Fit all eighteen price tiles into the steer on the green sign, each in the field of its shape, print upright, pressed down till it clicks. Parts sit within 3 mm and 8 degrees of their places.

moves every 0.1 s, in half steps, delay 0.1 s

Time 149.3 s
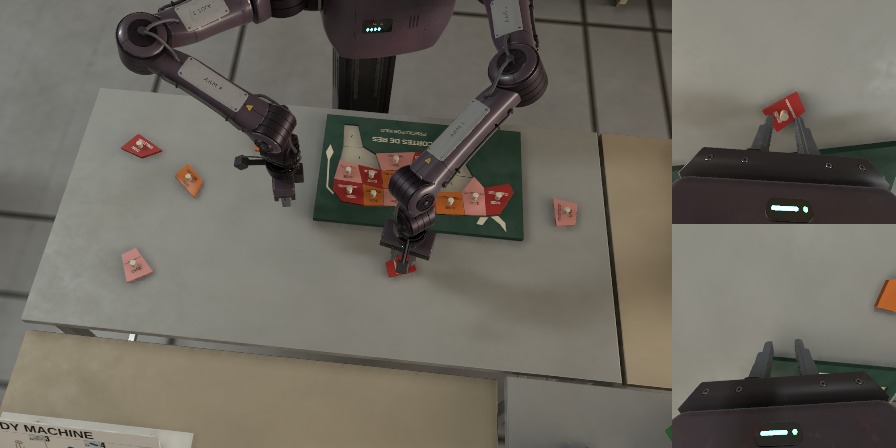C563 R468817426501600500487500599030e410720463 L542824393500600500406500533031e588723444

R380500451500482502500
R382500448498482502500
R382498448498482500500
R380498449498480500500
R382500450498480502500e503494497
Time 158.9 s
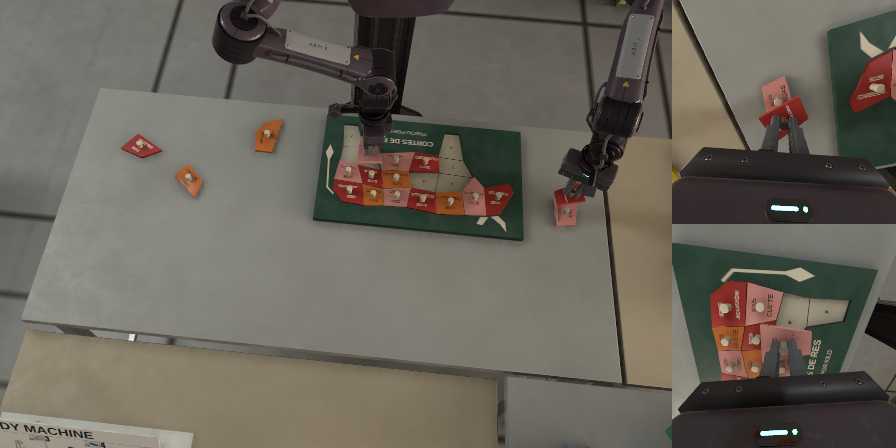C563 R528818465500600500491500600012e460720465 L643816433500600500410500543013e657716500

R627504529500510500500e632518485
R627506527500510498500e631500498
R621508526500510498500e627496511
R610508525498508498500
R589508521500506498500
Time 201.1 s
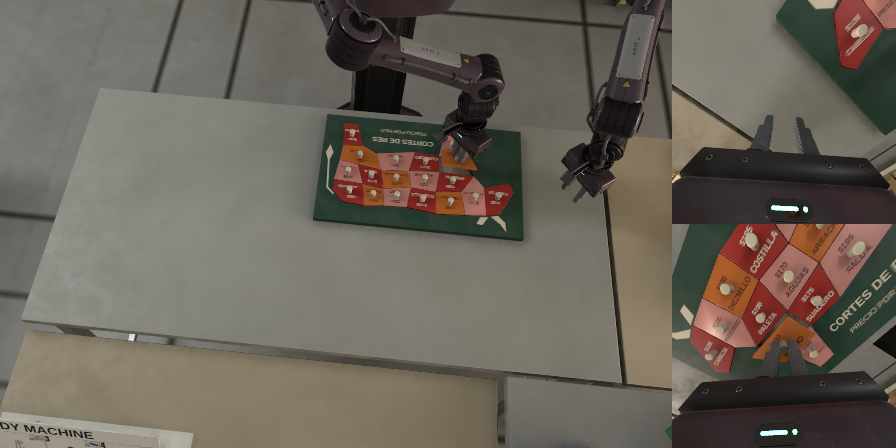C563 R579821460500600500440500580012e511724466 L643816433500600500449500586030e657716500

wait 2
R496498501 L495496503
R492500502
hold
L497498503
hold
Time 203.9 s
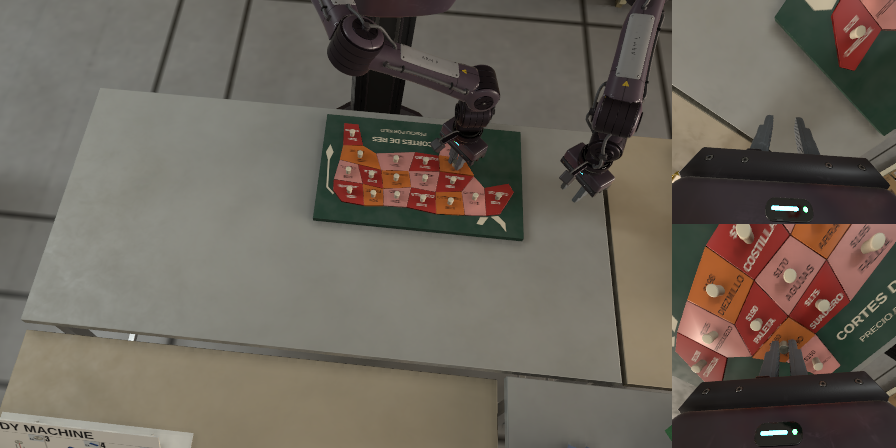C563 R579829460500600500439500579012e512729467 L642816433499600500449500586030e657715500

R497524503
R497526503
hold
R498508502
R498498502
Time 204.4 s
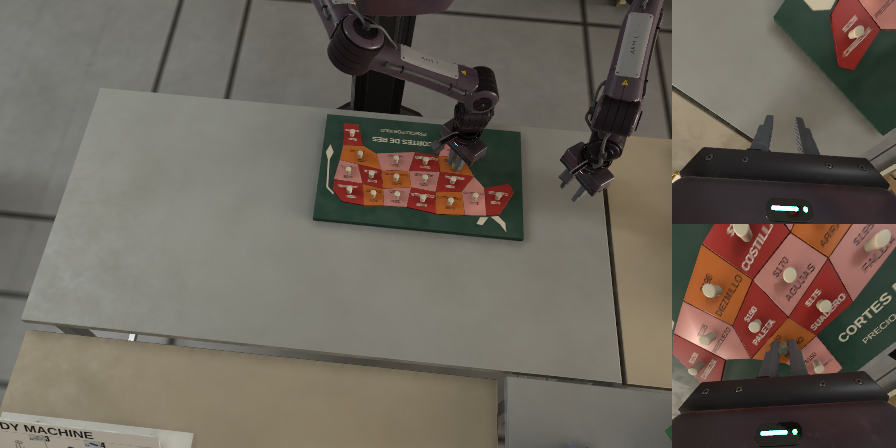C563 R579830460500600500439500579013e512729467 L642816434500600500449500586030e657716499

R498496502
hold
hold
hold
R498496502500500500518
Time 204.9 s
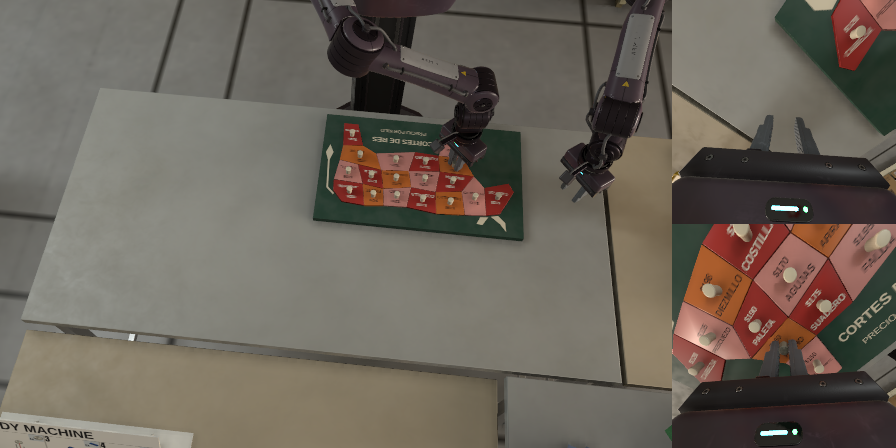C563 R579830460500600500439500579012e512729467 L642816433499600500449500586030e657715500

R498498502
hold
hold
hold
R497494503
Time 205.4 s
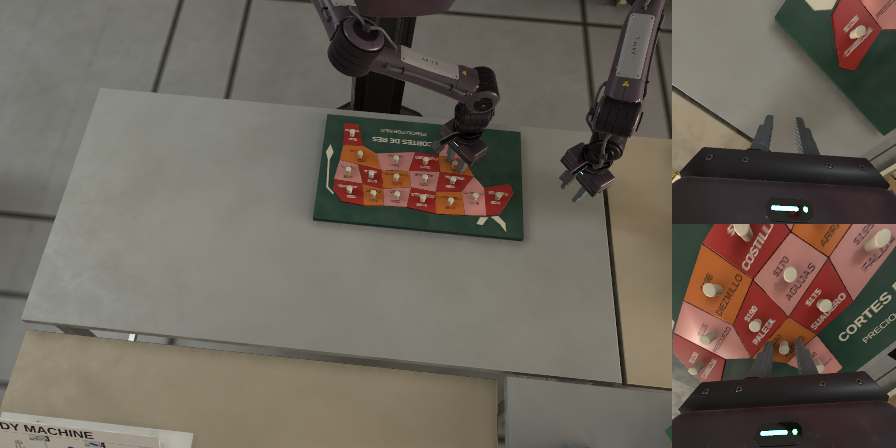C563 R579830460500600500439500579030e512729467 L642816433499600500449500586030e657715500

R497476503
R496458501
R487440505e486462493
R475430510e473450490
R453430519e457442489
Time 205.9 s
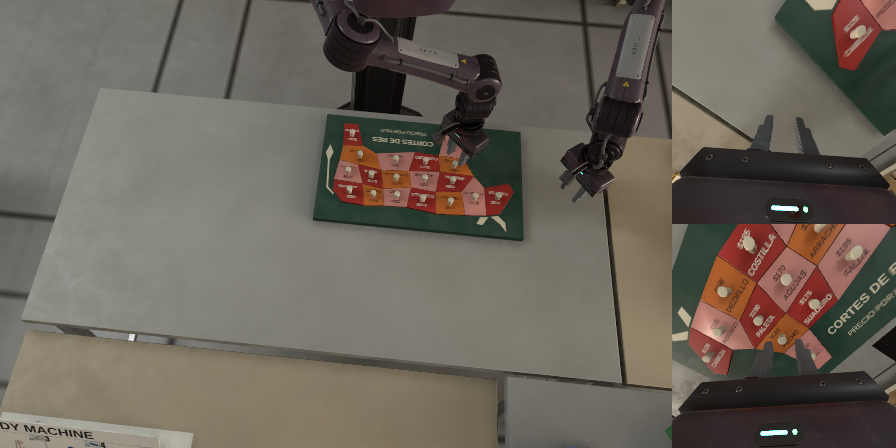C563 R577819461500600500439500579030e509724466 L642816433499600500449499586030e657716500

R434436527e443428492
R431446530e442434497
R440458526e451456499
R461472517
R481484508
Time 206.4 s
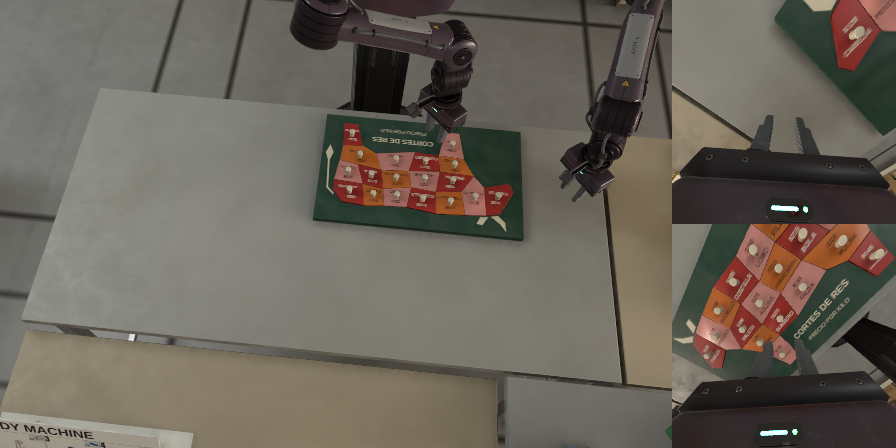C563 R562804467500600500439500579030e494707464 L642816433500600500449500586030e657716500

R493492504
R497496503
hold
hold
hold
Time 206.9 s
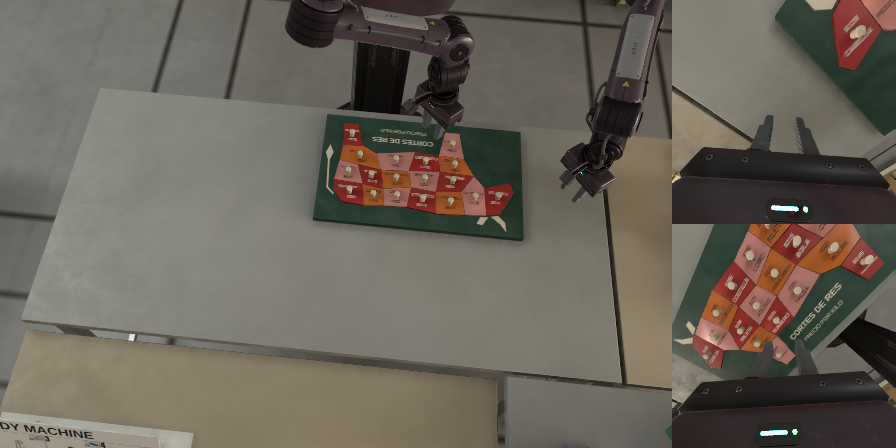C563 R561803467500600500439500579030e492706464 L642816433499600500449499586030e657716500

hold
hold
hold
hold
hold
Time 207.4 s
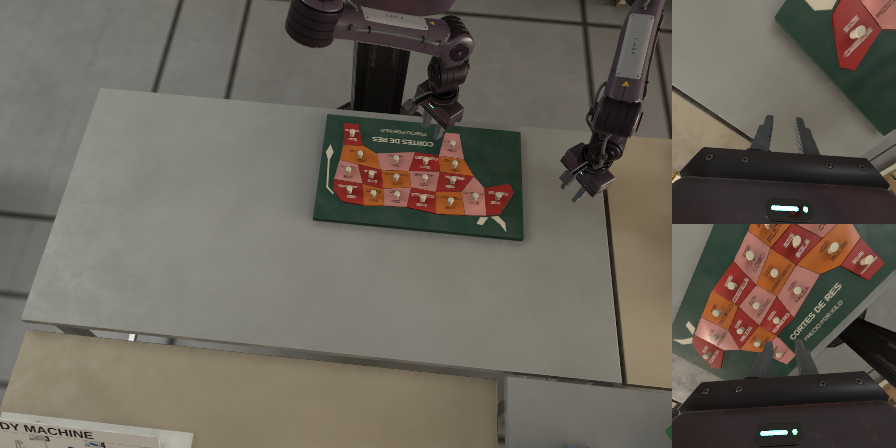C563 R561803467500600500439500579030e492706464 L642816433499600500449500586030e657716500

done
